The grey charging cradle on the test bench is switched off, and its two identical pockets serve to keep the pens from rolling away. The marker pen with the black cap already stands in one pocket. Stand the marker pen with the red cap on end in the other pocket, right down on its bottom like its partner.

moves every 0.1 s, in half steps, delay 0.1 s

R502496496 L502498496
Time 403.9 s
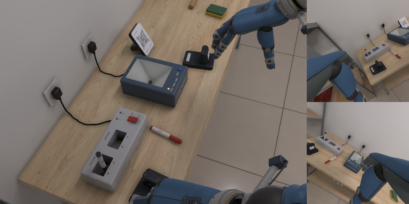C552 R565684436500600500407500538153t526483696i537667699m507668700r478668694e669540397 L506680301500600500593500462154t526517696i537333698m507332700r478331694e606537251

Ri499500500m500497500
Ri496500500m500469498r500484502
Ri493500499m501431477r500434490
Ri492500499m503415440r502407454
Ri494501499m503440433r504422417
Rm503475454r504465428
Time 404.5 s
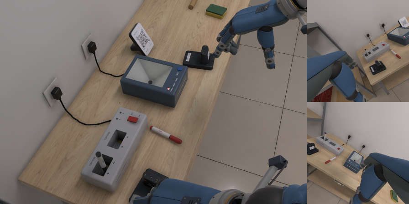C552 R565684436500600500407500538122t526483696i530667698m508595672r478599680e669540397 L506680300500600500593500462154t526517696i537333698m507332700r478331694e606537251

Ri499500500m501494482
Rm500498490r500500489
Rt500501500i500499500m500500493
R491502492500496500500t500509502i499491503
R476512483500488500500t500514502i499486502
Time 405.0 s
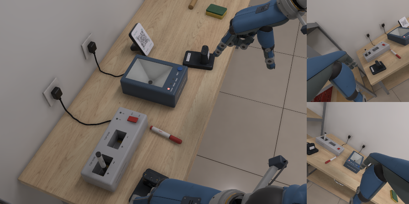C552 R565684436500600500407500538110t527482696i527667698m510570621r482564607e669540397 L506680300500600500593500462154t526517696i537333698m507332700r478331694e606537251

R455528469500478500500t500514502i500482502
R438538460497468500500t500508500i500488500
R424544453497462500500i500490500
R420544451496458501500t500500498i500490500
R422544450497456502500t500504498i500489500
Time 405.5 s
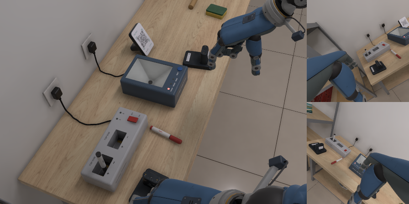C552 R555691430502600499402502521082t527500700i526645700m511570620r481564607e663548408 L506680300500600500593500462154t526517696i537333698m507332700r478331694e606537251

R423542451495456504500t500510500i500490500
R426540452494456505500t500511500i500489500
R424538453494456505500t500512500i500489499
R426538454494456505500t500511500i501489493
R426538454494456505500t500511500i503488485
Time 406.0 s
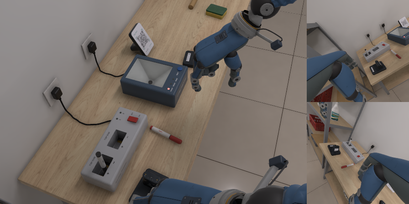C552 R538701420505600497401505487062t527511698i527627700m511570620r481564607e655569427 L506680300500600500593500462154t526517696i537333698m507332700r478331694e607537251

R427540456494456505500t500510500i504488481
R428542455492456506500t500510496i503490486
R427544453494456505500t501510491i501491494
R426546452492456503500t502511485i500498499
R423548451492456503500t502510482i500496500
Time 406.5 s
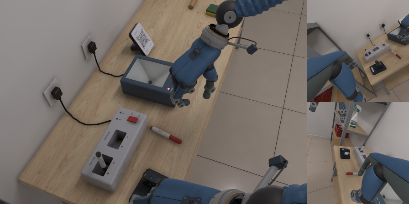C552 R520712410507600496413504451033t528530692i531607679m511570620r481564607e637601434 L506680300500600500593500462154t526517696i537333698m507332700r478331694e607537251

R423552451495456504500t501511487i500498500
R429554452495460504500t500509494
R438552454497466502500t500499503i501497499m500500499
R449548461497472502500t500494503i500499500m500500499 L503496498
R460544468500478503500t501500498m500500501
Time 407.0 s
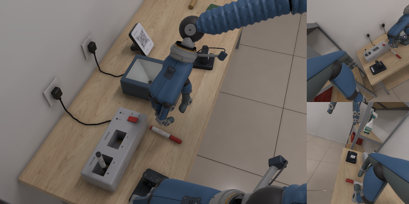C552 R505722402509599494431502427019t529542678i531604679m511570620r481564607e620622424 L505680300500600500593500462154t526517696i537333698m507332700r478331694e607537251

R469536474500482503500m500500501
R482524481t500504497
Rt500503500
Rt500504500
hold
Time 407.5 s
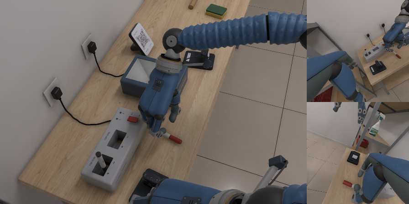C552 R498730398509599493441500419018t530542676i531604679m511570620r481564607e608638409 L506680300500600500593500462154t526517696i537333698m507332700r478331694e607537251

hold
R520514487501500502500
R532536480
R537562476
R529572482
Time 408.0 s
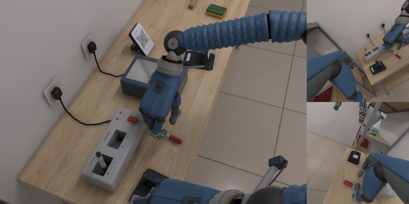C552 R499732396509599494441500419015t530545676i531604679m511570620r481564607e610636412 L506680300500600500593500462154t526517696i537333698m507332700r478331694e607537251

R517566489
R509552493
R506532495
R506518495
R506508495
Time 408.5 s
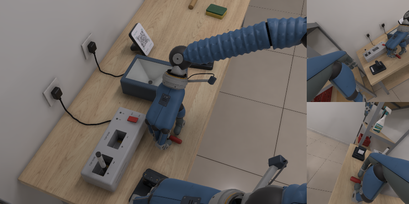C552 R502747394509599494441500419015t530545676i531604679m511570620r481564607e611642413 L506680301500600500593500462154t526517696i537333698m507332700r478331694e607537251

hold
R506498498
Ri500501500
hold
Rt500503500i501496500
Rt500504500
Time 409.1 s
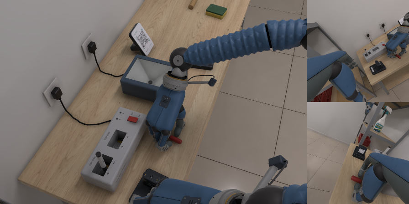C552 R502747394508599494441500419015t530546676i532604678m511570620r481564607e611643413 L506680300500600500593500462154t526517696i537333698m507332700r478331694e607537251

Rt499504500i500495500
Rt500503500i500495500
Rt500502500
Rt500502500i500496501
Rt500503500i501496501
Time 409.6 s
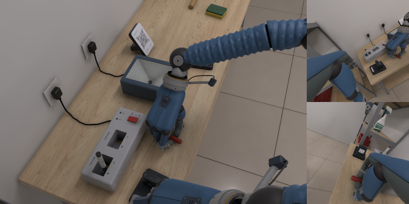C552 R503747394508599494441500419006t530551676i532597678m511570620r481564607e611643413 L506680300500600500593500462154t526517696i537333698m507332700r478331694e607537251

Rt500503500i501495500
Rt500499500i500499500
Rt500501499i500499499m500500499r500501499
Rt500503498i500497498m500499495r500500496
Rr500500495
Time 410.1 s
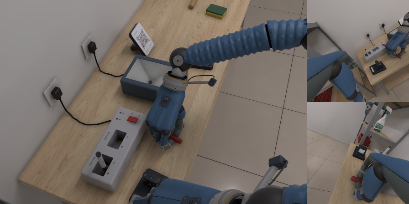C552 R503747394508599494441500419004t529552676i533594678m511570618r481565605e611643413 L506680300500600500593500462154t526517696i537333698m507332700r478331694e607537251

Rt501504499i501496499m500499495r500500495
Rm500500495r500500495
Rm500500495r500501495
Rm500500495r500501496
Ri500497499m500500495r500501496
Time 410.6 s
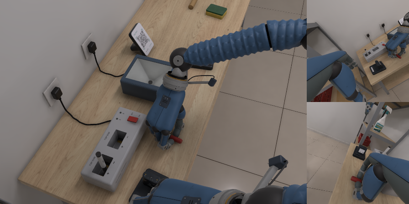C552 R503747394508599494441500419003t530553676i533593678m511569610r481565597e611643413 L506680300500600500593500462154t526517696i537333698m507332700r478331694e607537251

Rm500500495r500501496
Rm500500495r500501496
R509490498501506502500
R515486496501514502500m500502497r500502497
R525484496501526502500
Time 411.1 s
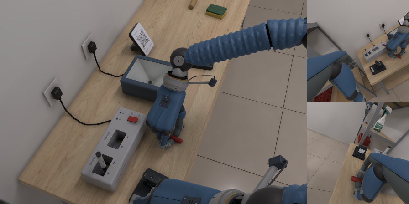C552 R503747394508599494440500420003t530553676i533593678m511569603r481567592e611642414 L506680300500600500593500462154t526517696i537333698m507332700r478331694e607537251

R531486494500534500500t500505499i500496499m500502498
R536490494498538501500
R536494494498538501500e540462545
R536496494498538501500e536462535
R533498494498536501500e525462521
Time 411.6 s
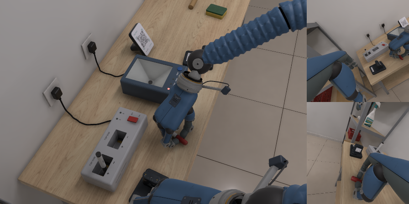C552 R509746393506600493421501439003t529553676i532594679m511572601r481568590e621628426 L506680300500600500593500462154t526517696i537333698m507332700r478331694e607537251

R531500494498532501500
R526504495500526500500
hold
hold
hold
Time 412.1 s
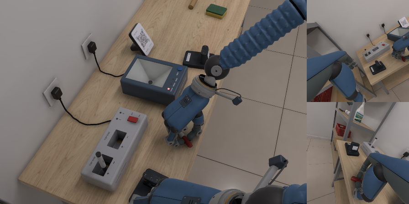C552 R514747393504600491410499456003t529553676i532594679m511572601r481568590e626617430 L506680300500600500593500462154t526517696i537333698m507332700r478331694e607537251

R503498498499500498500
hold
R503498498500500500500
Rt501503499i501497499
Rt500501500i500499500
Rt500499500i500501500
